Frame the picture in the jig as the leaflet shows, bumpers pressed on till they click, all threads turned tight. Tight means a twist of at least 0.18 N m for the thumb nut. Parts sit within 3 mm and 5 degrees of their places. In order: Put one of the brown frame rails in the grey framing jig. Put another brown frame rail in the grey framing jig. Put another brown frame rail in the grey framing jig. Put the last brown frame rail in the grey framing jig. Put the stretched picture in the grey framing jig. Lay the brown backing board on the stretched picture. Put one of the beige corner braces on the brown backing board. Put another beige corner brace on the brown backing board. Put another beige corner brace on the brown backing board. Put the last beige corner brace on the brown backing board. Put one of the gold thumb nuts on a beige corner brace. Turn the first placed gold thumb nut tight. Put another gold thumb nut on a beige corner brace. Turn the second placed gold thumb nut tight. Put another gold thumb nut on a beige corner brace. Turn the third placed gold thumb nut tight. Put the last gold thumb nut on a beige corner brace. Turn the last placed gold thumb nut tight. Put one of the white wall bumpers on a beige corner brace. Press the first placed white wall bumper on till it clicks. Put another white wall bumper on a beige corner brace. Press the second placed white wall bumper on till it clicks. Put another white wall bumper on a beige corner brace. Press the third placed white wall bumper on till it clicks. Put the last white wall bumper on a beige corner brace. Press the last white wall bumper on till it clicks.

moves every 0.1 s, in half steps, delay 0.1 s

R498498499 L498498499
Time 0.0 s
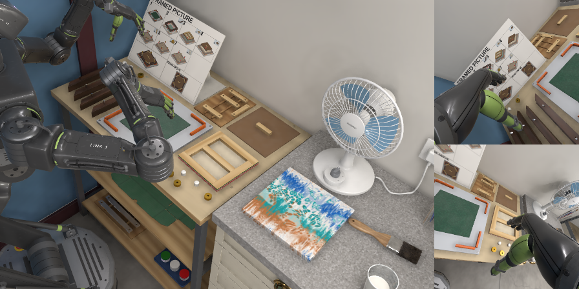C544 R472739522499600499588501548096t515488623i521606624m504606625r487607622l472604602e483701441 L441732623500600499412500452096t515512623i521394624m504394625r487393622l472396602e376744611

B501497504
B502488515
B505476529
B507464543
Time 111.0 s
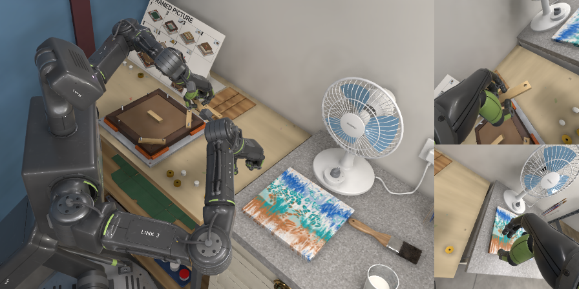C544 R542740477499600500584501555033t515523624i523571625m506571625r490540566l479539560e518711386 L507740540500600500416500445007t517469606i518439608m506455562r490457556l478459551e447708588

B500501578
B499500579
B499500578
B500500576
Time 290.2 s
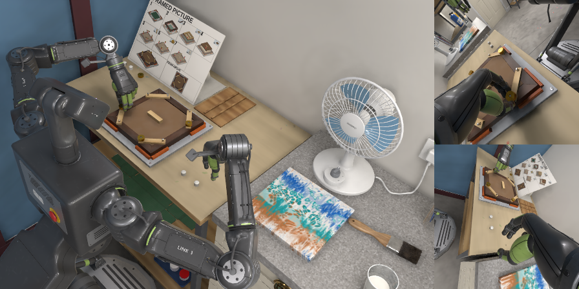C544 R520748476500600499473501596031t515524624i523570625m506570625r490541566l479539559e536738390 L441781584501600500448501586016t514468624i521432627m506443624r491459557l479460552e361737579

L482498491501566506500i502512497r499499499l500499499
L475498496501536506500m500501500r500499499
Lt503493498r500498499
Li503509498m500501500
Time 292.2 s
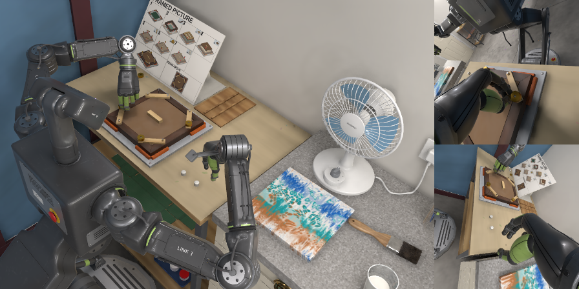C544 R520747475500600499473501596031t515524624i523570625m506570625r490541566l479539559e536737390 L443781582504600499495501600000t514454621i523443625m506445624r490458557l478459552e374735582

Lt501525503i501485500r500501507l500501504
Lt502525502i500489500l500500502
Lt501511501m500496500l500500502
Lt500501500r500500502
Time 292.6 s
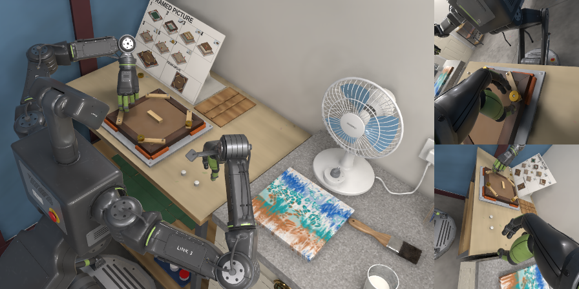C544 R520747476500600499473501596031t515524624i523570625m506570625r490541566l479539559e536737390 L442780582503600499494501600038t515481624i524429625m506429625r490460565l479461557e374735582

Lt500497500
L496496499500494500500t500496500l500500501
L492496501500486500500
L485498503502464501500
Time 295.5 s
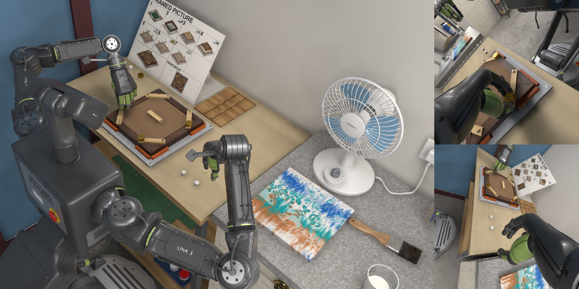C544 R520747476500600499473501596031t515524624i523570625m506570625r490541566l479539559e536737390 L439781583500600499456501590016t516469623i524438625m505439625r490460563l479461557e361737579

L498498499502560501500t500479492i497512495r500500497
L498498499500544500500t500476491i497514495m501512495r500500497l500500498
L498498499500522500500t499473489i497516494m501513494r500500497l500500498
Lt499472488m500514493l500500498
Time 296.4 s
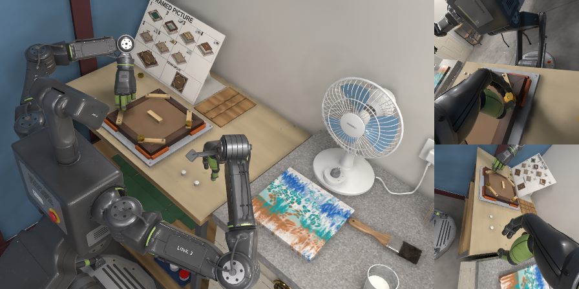C544 R520747476500600499473501596031t515524624i523570625m506570625r490541566l479539559e536738390 L439781583499600499494501600015t518469623i523438625m504440624r490459558l479460552e373735582

L497496498500472500500t500502500i500498500m500498500
L497498498500462500500t500503500i500496500m500496500
L498498499500450500500t501503500
L498498499500430500500e437504480
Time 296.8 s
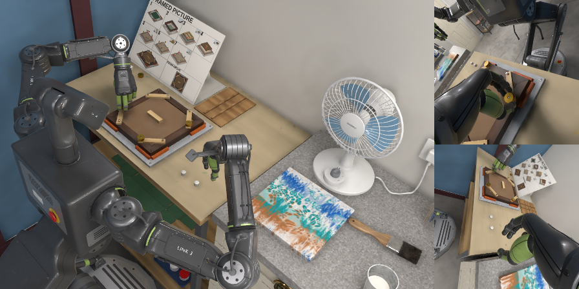C544 R520747476500600499473501596031t515524624i523570625m506570625r490541566l479539559e536738390 L439781583499600499466501594023t518473624i524434625m505436625r490459558l479460552e366736580

L498498499501416498500t500501500i500499500m500498500r500501501l500501501
L498498499501410498500t498501500i500499500m501497500r501502503l500500503
L498498499500418500500t497496500i500504500m501504500r500500508l500501507
L500496500500436500500t497497500m501504500
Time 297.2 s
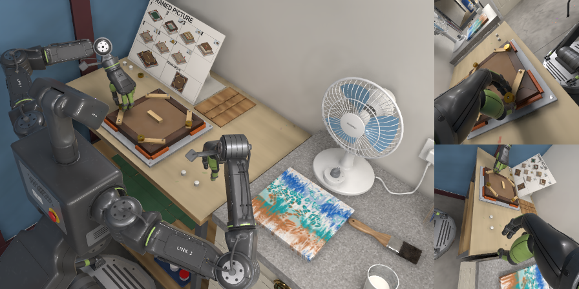C544 R520747476500600499473501596031t515524624i523570625m506570625r490541566l479539559e536737390 L439781583499600499421500561025t517474624i524433625m505434625r490461560l478460554e354738576

L501496498501460498500t499497500i500505500m501504500
L500498500501482498500t500501501i500501500m501500500
L500500500500502500500t501489498i499505499m500505498r500500499l501500499
L500500500500520500500t503476492i498511496m499511495r500500497l501500497
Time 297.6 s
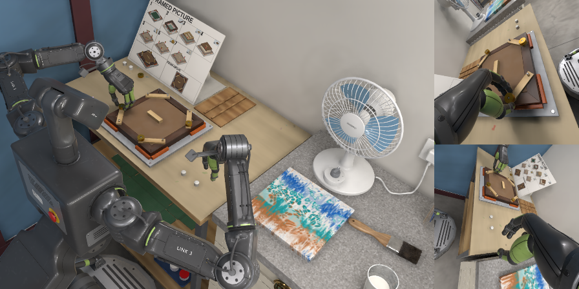C544 R520747475500600499473501596031t515524624i523570625m506570625r490541566l479539559e536737390 L439781583500600500408500540021t515472624i524437626m507436626r490460566l478461559e347739572

L500500500500540500500t503474490i498513495m499513494e527488514
L500498500500560500500t502479492i498511496m499511495r500500497l501499497
L501498498500572500500t500478492i498513496m500512496r500500497
L500498497500574500500t498476491i498515495m500513495l501499498
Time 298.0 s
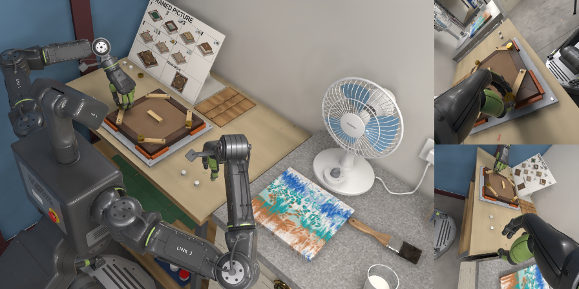C544 R520747476500600499473501596031t515524624i523570625m506570625r490541566l479539559e536738390 L439781583500600500432500573015t520468624i523437625m505439624r490460561l479460556e356737576

L500498497500574500500t496472488i498517494m500514494r500500497l500500498
L498498499500576500500t495469486i497518493m500515493l500500498e565490521
L498498499500568500500r500499497l500500498
L498498499500554500500t493469486l500499498
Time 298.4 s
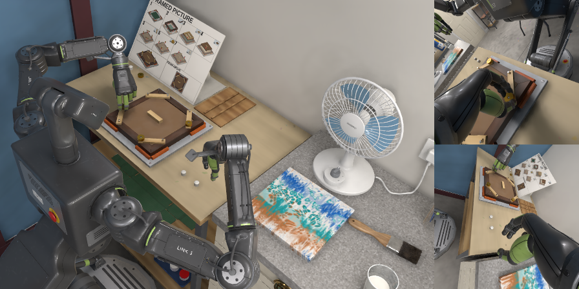C544 R520747476500600499473501596031t515524624i523570625m506570625r490541566l479539559e536737390 L439781583500600499474501596014t522468624i523438625m505440625r490460559l479460553e366736580

L498498499502536501500
Lt490470486m500513493r500499499l500499499
hold
Lt488469486r499499499l500499499
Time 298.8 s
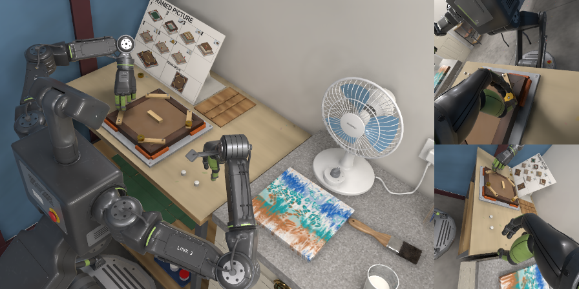C544 R520747476500600499473501596031t515524624i523570625m506570625r490541566l479539559e536737390 L439781583500600500494500600013t523468623i523438625m505441624r490458557l478459552e373735582

L497498500500502500500
hold
Lt487470486r500499499
R498498499 L498496499500496500500t492483494i499510497m500507497r500499500
L498496499500486500500t499498500i500501500m500501500r500500501
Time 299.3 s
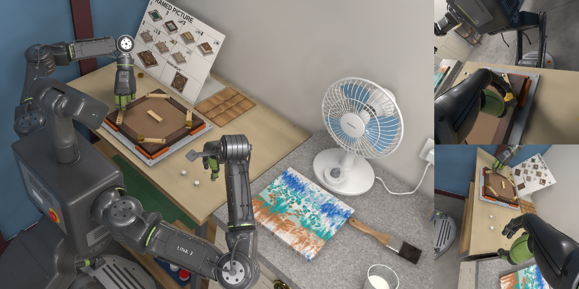C544 R520747476500600499473501596031t515524624i523570625m506570625r490541566l479539559e536737390 L439781583500600500494500600014t522468624i523438625m505441624r490458556l478458551e373735582

L498496499500482500500t500502500i500498500m500498500r500501500
L498496499t500503500i500496500m500496500
Lt498507500i500493500m500492500r500501502l500501501
L498498499500500500500t495507500m501491500r500502503l500502504
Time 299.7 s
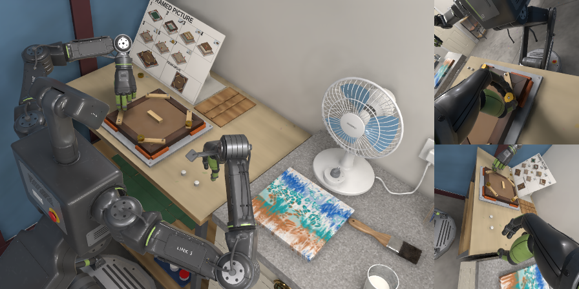C544 R520747476500600499473501596031t515524624i523570625m506570625r490541566l479539559e536737390 L439780583499600499485500599021t523471624i523435625m505437625r490458556l478458551e371736581

L500498500t494504500i501497500m501494500r500501506l501503504
Lm501498500r500501504l501501505
Lt497500500
Lr500500502l500500503
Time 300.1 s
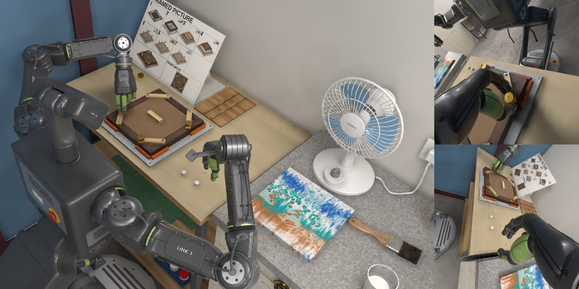C544 R520747476500600499473501596031t515524624i523570625m506570625r490541566l479539559e536737390 L439780583499600499484501599032t517476624i524430625m506430625r490460562l478461556e371736581

L498496499r500500502
L498486499500498500500r500500502l500500502e497490498
L499474502500496500500r500500502e501484498
L501464508500488500500r500500502l501500501
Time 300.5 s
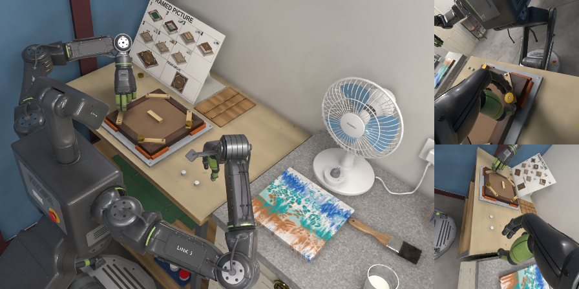C544 R520747476500600499473501596031t515524624i523570625m506570625r490541566l479539559e536738390 L439779583499600499484501599032t516476624i524430625m506430625r490460564l478461559e371735581

L502460517500476500500
L503466525500462500500
L502478532500452500500
L503486538500446500500
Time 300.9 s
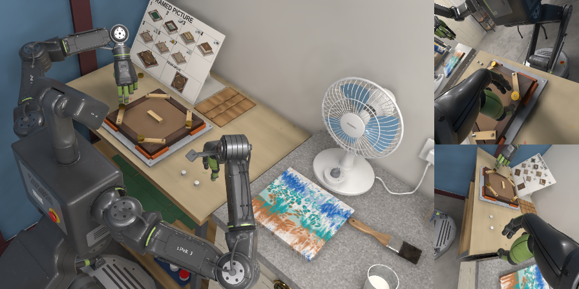C544 R520747476500600499473501596031t515524624i523570625m506570625r490541566l479539559e536738390 L440772587499600499467501594032t516476624i524430625m506430625r490460566l479461560e369733580

L503488541501444498500
L505492542501442498500e473496492
L506494541500442500500
L505494539502442501500
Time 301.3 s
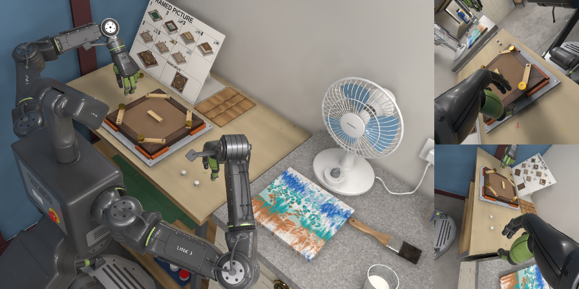C544 R520747476500600499473501596031t515524624i523570625m506570625r490541566l479539559e536737390 L441770595500600499432501573032t516476624i524430625m506430625r490460566l479461560e364733579

L505496539502444501500
L505498539501444498500
L505500539501442498500
L505504539501442498500
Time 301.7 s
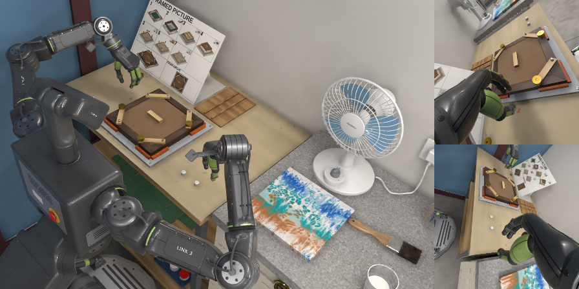C544 R520747476500600499473501596031t515524624i523570625m506570625r490541566l479539559e536737390 L442769605500600499405500532032t516476624i524430625m506430625r490460566l479461560e358733577

L505506539500442500500e483496492
L505506539502442501500e489492494
L506506541502444501500e495494496
L506508538500444500500e498496499
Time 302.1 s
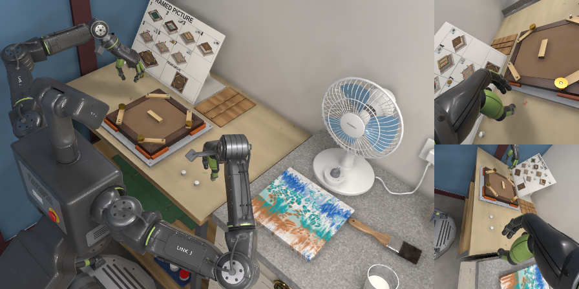C544 R520747476500600499473501596031t515524624i523570625m506570625r490541566l479539559e536737390 L443771613500600499400500494032t515476624i524430625m506430625r490460566l479461560e356733576

L507508539501442498500e504492501
L506510541501442498500
L505510539502442501500
L505510539502442501500
